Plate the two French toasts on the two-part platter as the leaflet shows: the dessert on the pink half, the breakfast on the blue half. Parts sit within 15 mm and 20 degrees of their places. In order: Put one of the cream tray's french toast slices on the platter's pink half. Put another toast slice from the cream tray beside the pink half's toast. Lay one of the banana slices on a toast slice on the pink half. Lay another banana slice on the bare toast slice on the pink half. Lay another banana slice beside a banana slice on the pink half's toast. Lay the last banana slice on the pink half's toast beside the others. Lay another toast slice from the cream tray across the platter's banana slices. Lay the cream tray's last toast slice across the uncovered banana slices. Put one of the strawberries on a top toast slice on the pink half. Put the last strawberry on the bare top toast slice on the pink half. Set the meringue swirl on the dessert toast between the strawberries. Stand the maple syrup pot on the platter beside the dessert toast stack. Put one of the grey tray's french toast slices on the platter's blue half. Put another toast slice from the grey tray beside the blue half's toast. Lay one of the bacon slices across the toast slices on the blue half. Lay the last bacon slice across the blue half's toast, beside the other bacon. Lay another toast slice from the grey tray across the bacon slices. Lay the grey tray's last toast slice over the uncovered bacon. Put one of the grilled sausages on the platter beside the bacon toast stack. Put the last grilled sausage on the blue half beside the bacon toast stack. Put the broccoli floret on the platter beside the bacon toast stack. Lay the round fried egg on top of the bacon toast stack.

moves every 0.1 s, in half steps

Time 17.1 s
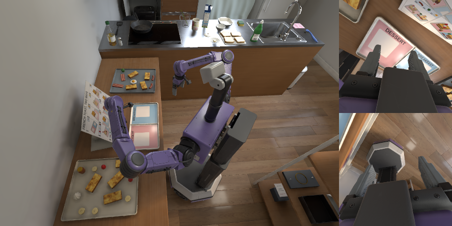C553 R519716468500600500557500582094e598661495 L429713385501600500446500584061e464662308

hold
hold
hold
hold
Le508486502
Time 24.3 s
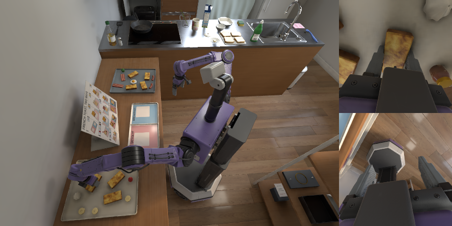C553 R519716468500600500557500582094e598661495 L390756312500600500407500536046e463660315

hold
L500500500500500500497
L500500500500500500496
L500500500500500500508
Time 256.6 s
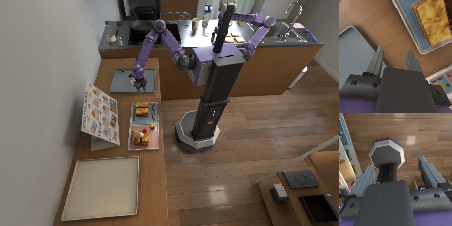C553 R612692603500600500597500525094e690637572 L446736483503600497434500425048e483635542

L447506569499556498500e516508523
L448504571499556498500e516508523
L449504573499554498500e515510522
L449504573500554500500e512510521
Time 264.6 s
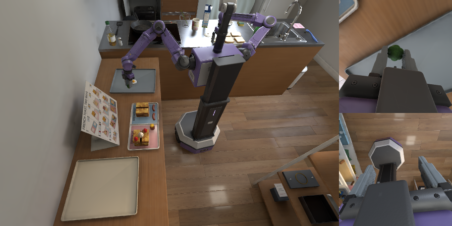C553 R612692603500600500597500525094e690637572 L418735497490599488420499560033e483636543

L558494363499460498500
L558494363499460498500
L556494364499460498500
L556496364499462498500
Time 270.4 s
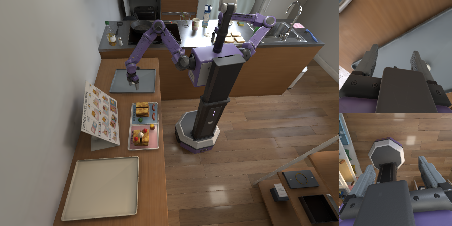C553 R612692603500600500597500525094e690637572 L426741504498600496425501566071e483633540

L465512640505540497500
L466514637505540497500e509522532
L469524624505536497500
L474534603503530498500
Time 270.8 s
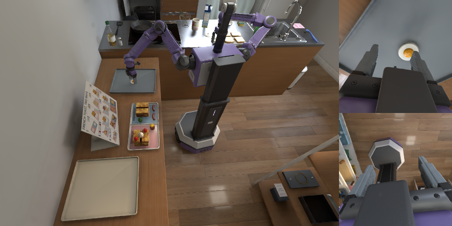C553 R612692603500600500597500525094e690637572 L421744526499600499441501581071e485636545

L481540575503522498500
L488540551502514499500
L494528529502508499500
hold
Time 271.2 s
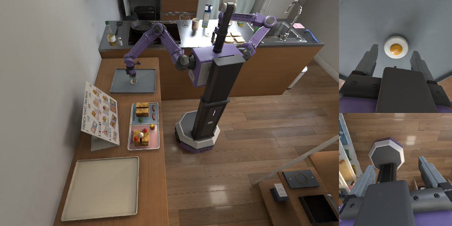C553 R612692603500600500597500525094e690637572 L419750534500600499448501585071e482641547

hold
hold
hold
L500502500
L499506498
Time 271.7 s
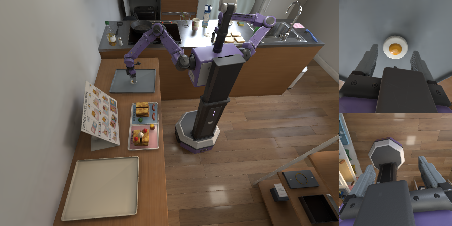C553 R612692603500600500597500525094e690637572 L419750535500600500448500585071e482641547

L499510498
L499512498
L500512500
L500512500
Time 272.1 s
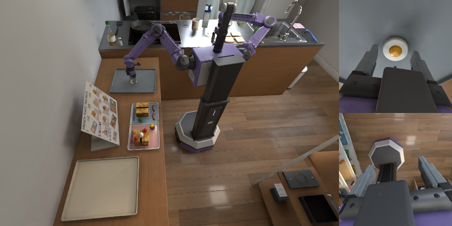C553 R612692603500600500597500525094e690637572 L419752534500600500448500585071e481642547

L500512500503500501497
L500512500
L500514500
L500514500500500500497
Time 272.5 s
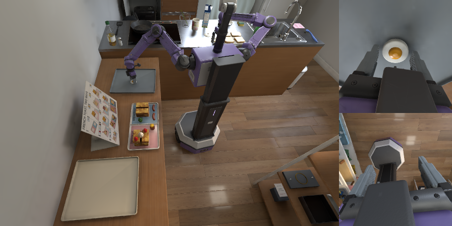C553 R612692603500600500597500525094e690637572 L419754534500600501448499585065e480643547

L500514500
L500512500
L502510499
hold
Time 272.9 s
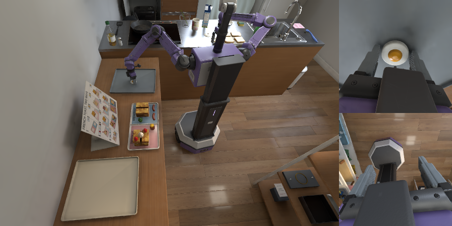C553 R612692603500600500597500525094e690637572 L419756535500600500448500585065e479644547

hold
L500502500500500500497
L500500500500500500496
L500500500500500500497
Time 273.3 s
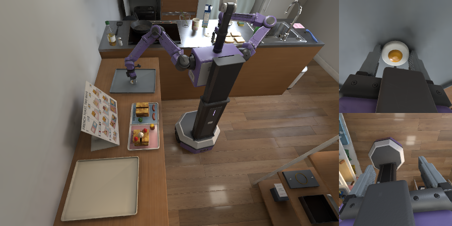C553 R612692603500600500597500525094e690637572 L419757535500600500448500585059e479645547

hold
L500500500500500500497
hold
L500500500500500500497
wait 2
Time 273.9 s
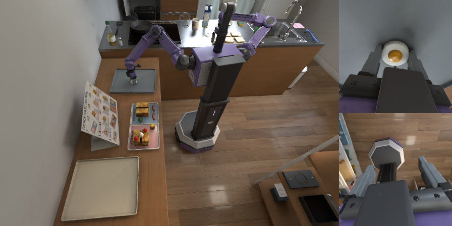C553 R612692603500600500597500525094e690637572 L419757535500600500448500585057e479645547

L500484500
L501466497e516486504
L502442492
L508428482497498499500
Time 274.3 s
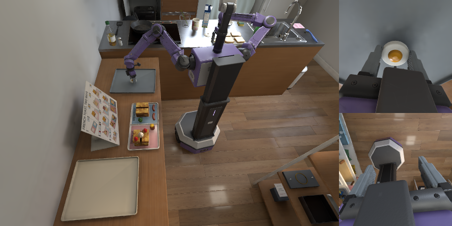C553 R612692603500600500597500525094e690637572 L419751534500600500448500585057e481642547

L518428451499496498500
L528440417499492498500
L539458390500488500500
L543472378500488500500e502462464
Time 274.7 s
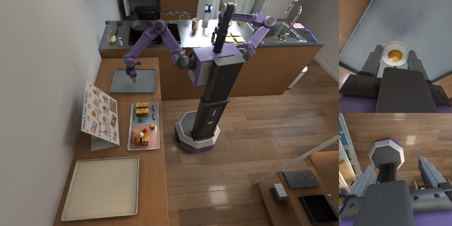C553 R612692603500600500597500525094e690637572 L423742521500600500444500583057e485634543

L545480373500486500500e497470463
L547484372499486498500
L547486372499486498500
L548486371499488498500
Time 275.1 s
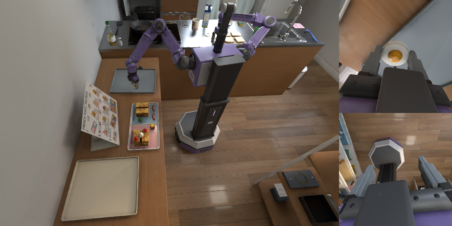C553 R612692603500600500597500525094e690637572 L431739500500600500438500578057e484629536

L548486371500488500500e482482453
L548486371498488501500
L547484372498486501500
L546484370497486499500
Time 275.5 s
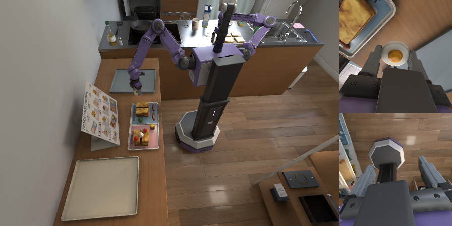C553 R612692603500600500597500525094e690637572 L438736479499600500433499574057e481626528

L546484370499486498500
L547486372499488498500e472504440
L543486381499488498500e474506443
L539488395497490499500e476508449
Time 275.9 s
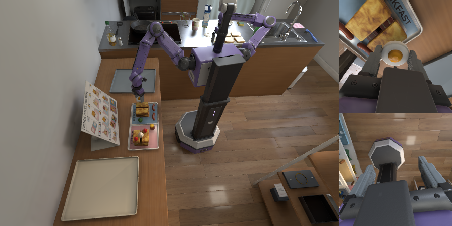C553 R612692603500600500597500525094e690637572 L445734459500600501427500569057e476626517

L530490416498492501500e480508456
L523492436498494501500e486506467
L514496460
hold
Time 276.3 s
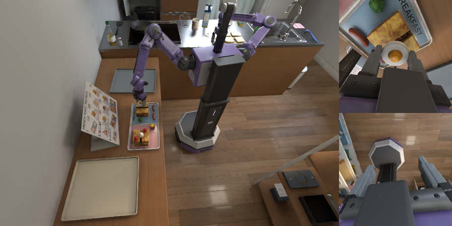C553 R612692603500600500597500525094e690637572 L449733449500600500425500567057e474627511

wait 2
L500498500
hold
L500508500500498500500
L500524500
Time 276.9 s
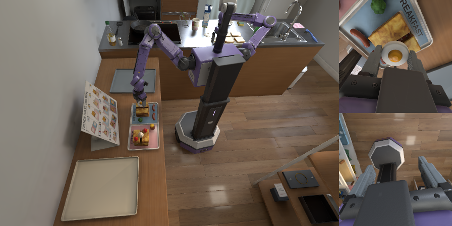C553 R612692603500600500597500525094e690637572 L449733448500600500425500566057e473627511

L500538500502498499500
L498544501e479522487
L500542500e476526495
L500534500e479526503
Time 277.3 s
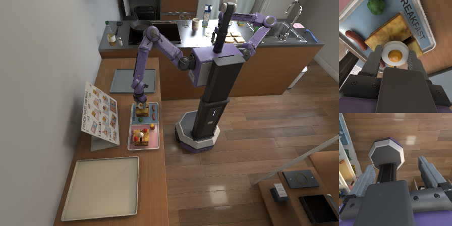C553 R612692603500600500597500525094e690637572 L449739448500600500425500566057e470630509

L501524502
L501516502
L500510500
hold
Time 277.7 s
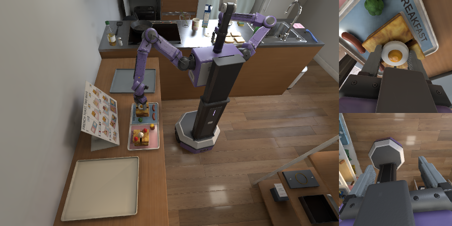C553 R612692603500600500597500525094e690637572 L449743448500600500425500566057e468633509

L500502500
hold
hold
L500500500500500500509
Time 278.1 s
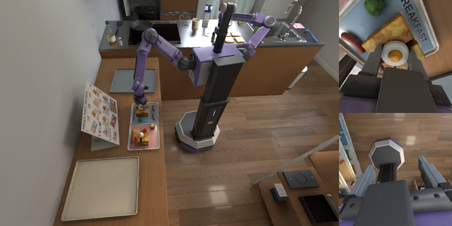C553 R612692603500600500597500525094e690637572 L449743448500600500425500566058e468633508

hold
hold
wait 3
L500484500
L500468500
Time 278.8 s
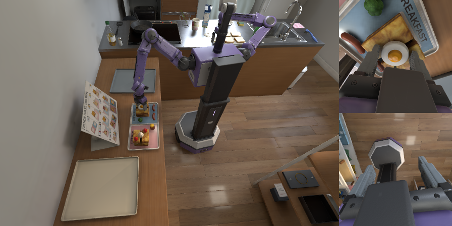C553 R612692603500600500597500525094e690637572 L449743448500600500425500566066e468633509

L500444500
L502424499
L502402499
L502388499e540468542
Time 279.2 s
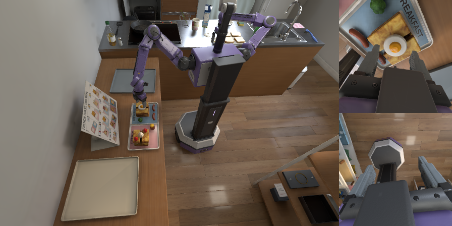C553 R612692603500600500597500525094e690637572 L449732448500600500425500566066e473629513

L501388502e539472540
L500396500500500500528
L500414500
L500436500
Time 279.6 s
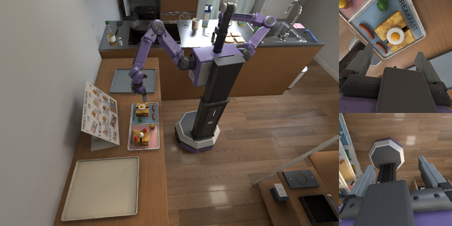C553 R612692603500600500597500525094e690637572 L449715448500600500425500566094e479624518

L500462500
hold
hold
hold
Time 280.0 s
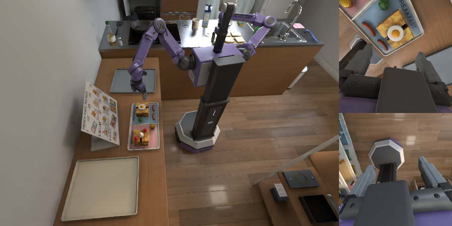C553 R612692603500600500597500525094e690637572 L449710448500600500425500566094e481623519

hold
hold
hold
hold
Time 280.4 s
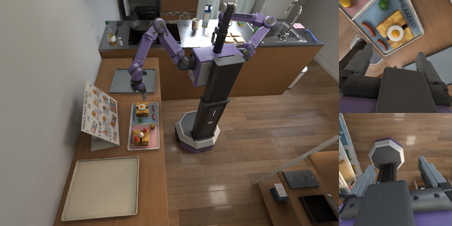C553 R612692603500600500597500525094e690637572 L449710448500600500425500566094e481623519

hold
hold
hold
hold
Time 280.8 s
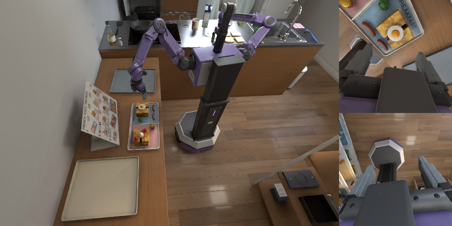C553 R612692603500600500597500525094e690637572 L449710448500600500425500566094e481623519

done
